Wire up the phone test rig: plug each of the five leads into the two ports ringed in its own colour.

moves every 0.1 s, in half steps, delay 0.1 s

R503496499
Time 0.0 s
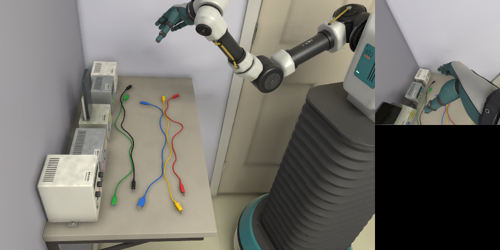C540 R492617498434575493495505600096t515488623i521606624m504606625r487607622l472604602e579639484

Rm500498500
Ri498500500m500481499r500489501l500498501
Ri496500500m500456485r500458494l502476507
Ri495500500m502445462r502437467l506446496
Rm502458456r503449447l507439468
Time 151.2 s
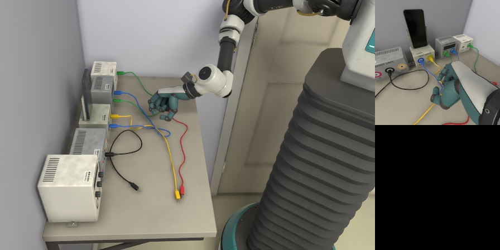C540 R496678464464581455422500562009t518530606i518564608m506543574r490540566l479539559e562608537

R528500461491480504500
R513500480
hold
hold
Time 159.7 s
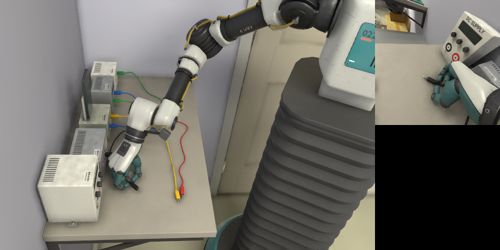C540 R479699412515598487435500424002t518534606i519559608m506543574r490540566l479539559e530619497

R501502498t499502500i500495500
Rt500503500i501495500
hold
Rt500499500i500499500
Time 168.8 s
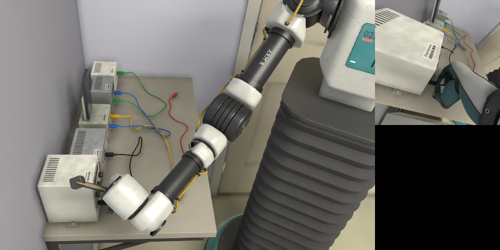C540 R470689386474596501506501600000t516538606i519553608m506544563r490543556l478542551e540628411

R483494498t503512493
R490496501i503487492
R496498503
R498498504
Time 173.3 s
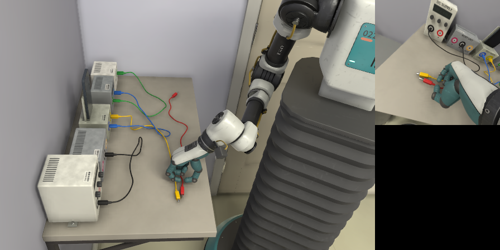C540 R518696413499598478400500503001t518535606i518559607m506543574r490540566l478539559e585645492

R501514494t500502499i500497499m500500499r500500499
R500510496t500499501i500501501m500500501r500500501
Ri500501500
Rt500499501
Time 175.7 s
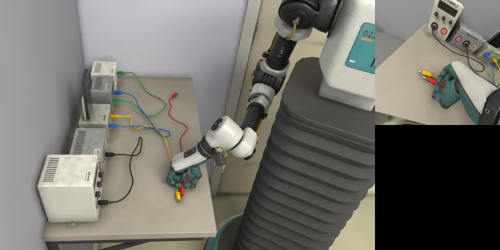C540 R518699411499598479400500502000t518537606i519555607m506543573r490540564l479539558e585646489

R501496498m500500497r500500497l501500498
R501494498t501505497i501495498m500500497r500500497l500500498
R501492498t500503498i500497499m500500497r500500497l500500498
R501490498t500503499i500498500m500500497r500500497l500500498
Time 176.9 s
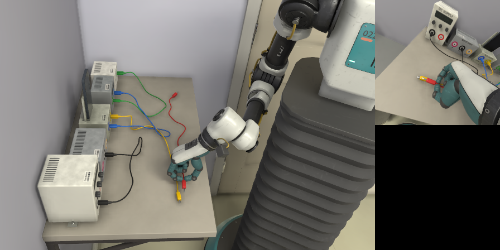C540 R518691411500598479400500502000t517538606i519554608m507544565r490541558l479540552e584645490

hold
R500496496
R496480482495506502500
R490464463488512501500
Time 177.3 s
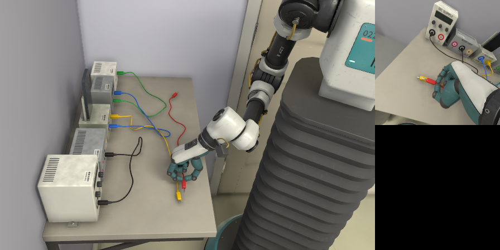C540 R518690411500598479400500503000t517538606i519554608m507544565r490541558l479540552e584645490

R477460438481514501500
R462462418478516504500
R455472423479524505500
R454480441483532502500
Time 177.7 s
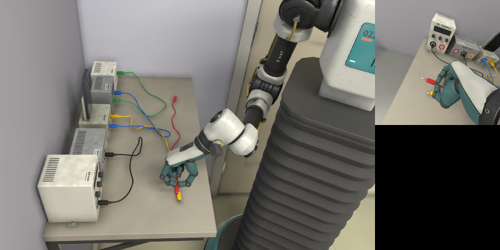C540 R511683398495594466401499514000t517538606i519554608m507544565r490541558l479540552e582649480

R462488461490536501500
R467492478494538503500
R473498490496540503500
R478498495499540502500
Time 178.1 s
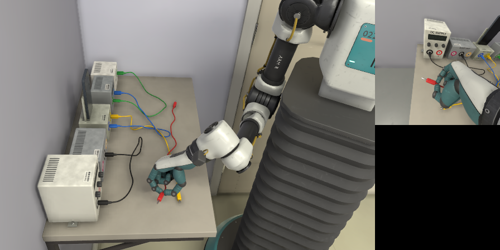C540 R502681390482591463410500543000t517538606i519554608m507544565r490541558l479540552e577653463

R479500498500540500500
R476500498500540500500
R476502503502538501500
R477502506503538499500
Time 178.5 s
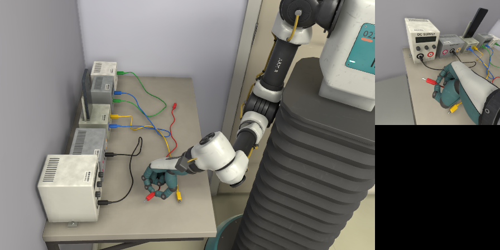C540 R496682391472591469426500567000t517538606i519554608m507544565r490541558l479540552e574653453

R478504507501540498500
R478504507501540498500
R478506511501538498500
R477508513501538498500
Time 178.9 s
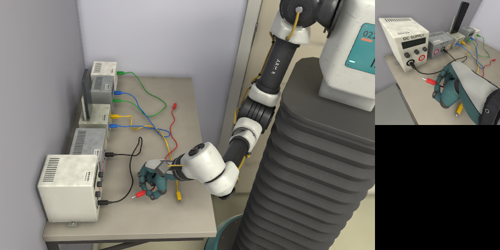C540 R492683392466591477445500583000t517538606i519554608m507544565r490541558l479540552e569652447

R478510515502540496500
R478510515500540496500
R478510515500538496500
R475510514500538496500
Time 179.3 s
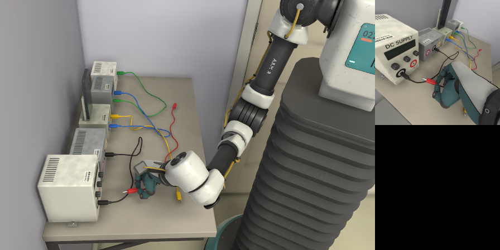C540 R487686396463592488470501596000t517538606i519554608m507544565r490541558l479540552e562650441

R474512511500536496500
R473512508500532496500
R478510507500524496500
R482506504500518496500
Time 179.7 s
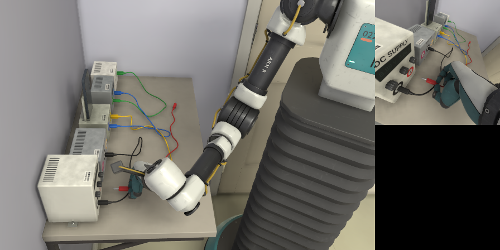C540 R481689399465593497495501600000t517538606i519554608m507544565r490541558l479540552e553646434

R492502502
hold
hold
hold
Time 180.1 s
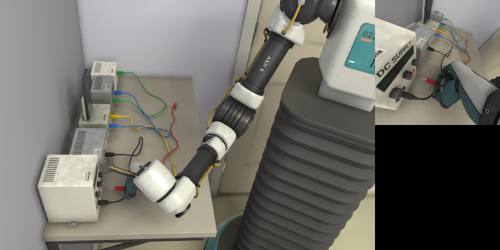C540 R479690399466594499501501600000t517538606i519554608m507544565r490541558l479540552e550643431

R487494500501500494500
R474490497501500489500
R470488497501500489500t501504498i500496498r499501500
R476490498501500489500
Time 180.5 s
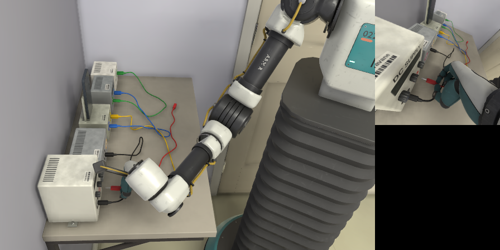C540 R475689399471596500501501600000t517538606i519554608m507544565r490541558l479540552e547641430

R485492499
R494494499
R497496501m500500501
R495496502
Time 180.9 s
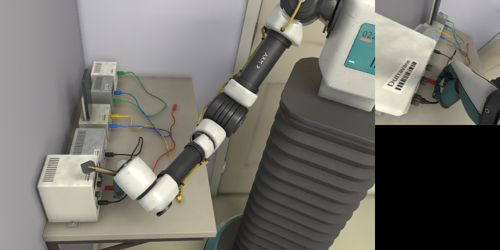C540 R472689398474597500501500600000t517538606i519554608m507544565r490542558l478540552e543638427

hold
hold
hold
R496494500t501505498i501495498m500500499r500501499l500501500
R491494500m500500498l500501499
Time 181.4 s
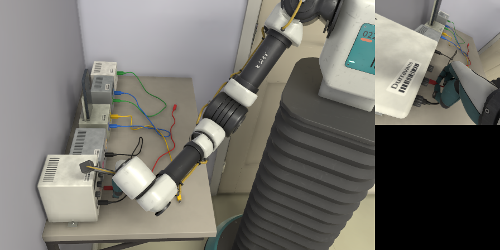C540 R471689399474597500501500600000t517538606i519554608m507544565r490542558l478541552e542638427

R488494498t501506497i501494497r500501498
R488496498
R487494500t502508496i502493496m500501499
R485494499t502509495i502492495
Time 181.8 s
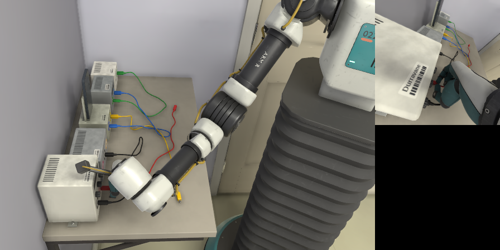C540 R469689398475597500501500600000t517538606i519554608m507544564r490543556l478541551e541637425

R483494498t502510495i502490494
R477492497t502511494i501489493
Rt502512493i502488492
hold
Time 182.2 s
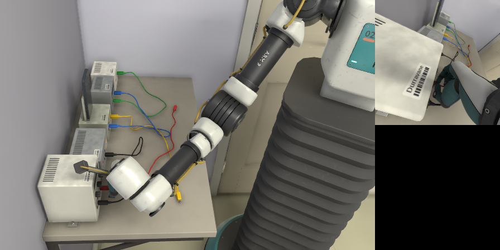C540 R469689398475597500501500600000t517539606i519554608m507545563r490543556l478541551e540635424

R488496501
R495498502
R496498503
hold
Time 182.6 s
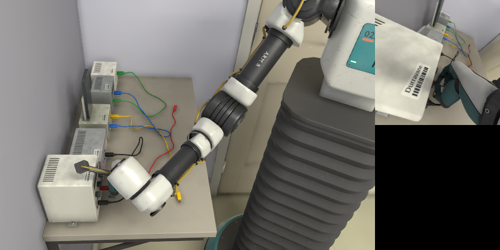C540 R469689398474597500501500600000t517539606i519554607m507545563r490543556l478541551e541636425

hold
R497496501500500500500i502489494
R502492501t502507496i502493496m500500502r500499502l500500501
R512474502500496504500t501498499i500503499m500499507r500497504l501498503
R523456503500492509500t500492502i498509500m500498510r500498508l501498507
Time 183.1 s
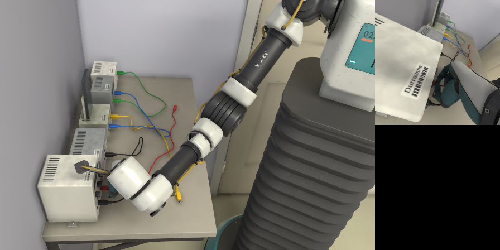C540 R469689398475597500501500600000t517539606i520554608m507545563r490542557l478541552e541636425

R536454506501480512500t500491500i498511500r500499507
R545466506500470513500t500493501i498508501m499500505
R546478507498464512500r500500502l500500502
R542484507498462512500r500500501
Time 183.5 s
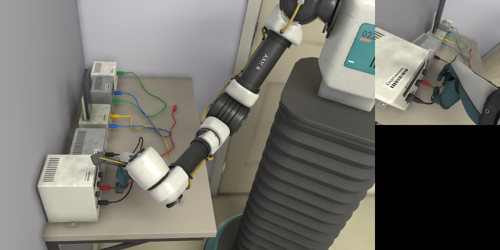C540 R474681399467594496488500599008t517530606i518564608m506543573r490540565l479539558e547643434

R537490506499462511500
R537492506498462508500
R536494508497460505500
R538494509497460505500
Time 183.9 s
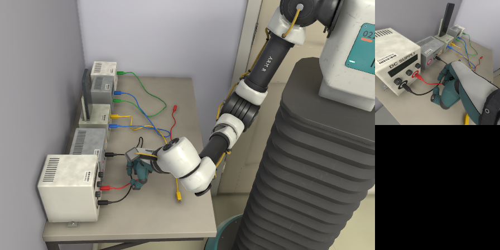C540 R482679400463592485461500592009t517530606i518564608m506544574r490540566l479539559e557649446

R538496509497462505500
R538498509498460504500
R538498509499460502500
R537498511499460502500
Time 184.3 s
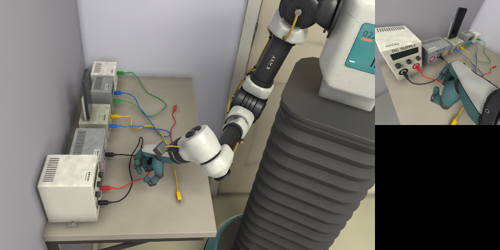C540 R490678401467590473436500577009t517530606i518564608m506544574r490540566l479539559e566652460

R535500510500462500500
R535502510501462498500
R535502510501460498500
R535504512501460498500
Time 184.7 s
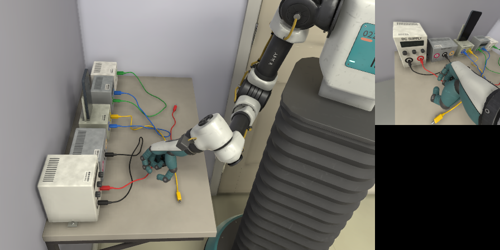C540 R498679403476590465417500556009t517530606i518564608m506544574r490540566l479539559e572650474

R533506511504460497500
R530508512505460498500
R528510511508462498500
R527512512511462497500
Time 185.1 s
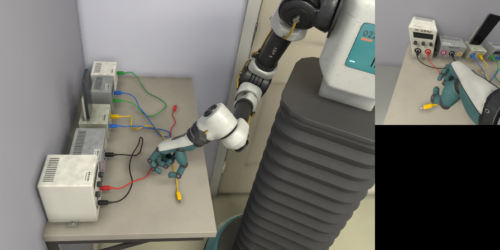C540 R505680406488591462405500530009t517530606i518564608m506544574r490540566l479539559e573646487

R526512512513462498500
R526516512512464499500
R522520510512466499500
R519524508511468501500
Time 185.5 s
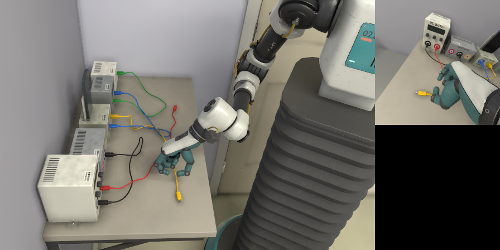C540 R511684409499595467400500503009t517530606i518564608m506544574r490540566l479539559e572641497

R512530502507474499500
R508532498503482499500
R503522495502490501500
R502508496
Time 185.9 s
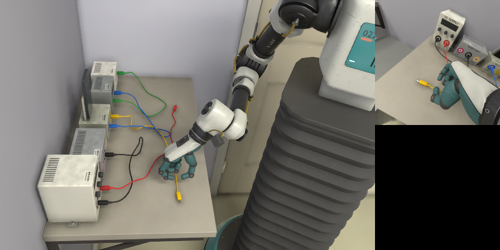C540 R514691411505596473401500483009t517530606i518564608m506544574r490540566l479539559e572639500

hold
hold
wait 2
R498498495
hold
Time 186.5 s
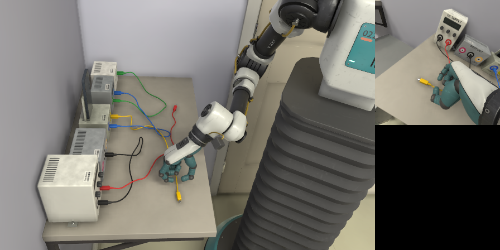C540 R514691410505596473402500482009t517530606i518564608m506544574r490540566l479539559e572639500

hold
hold
R501508489504500500500
R502516483508500502500
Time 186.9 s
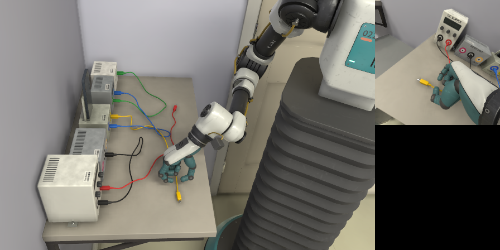C540 R513692410505596473402500482009t517530606i518564608m506544574r490540566l479539559e572639500

R503520481508498502500
R505522482508498502500
R503520486506500501500
R501518489
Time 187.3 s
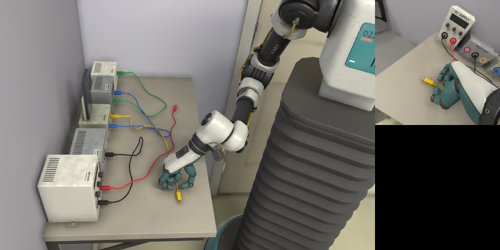C540 R514697407504598479402500482009t517530606i518564608m506544574r490540566l479539559e577645491

R501514494
R502508496
R501504498
Ri500499500
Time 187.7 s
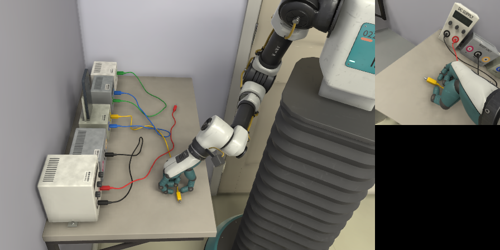C540 R514699406503598479402500482009t518530606i518564608m506544574r490540566l479539559e578645490

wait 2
Rt500504501i500495501
hold
Ri501495500
Rt500502500i501495500
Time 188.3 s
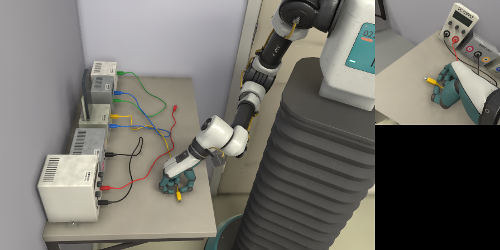C540 R514699406503598479402500482004t518533606i518561608m506544574r490540566l479539559e577645490

Rt500502500i501495500
Rt500498500i500495500
Rt500496500i500495500
Rt500500499i500499500
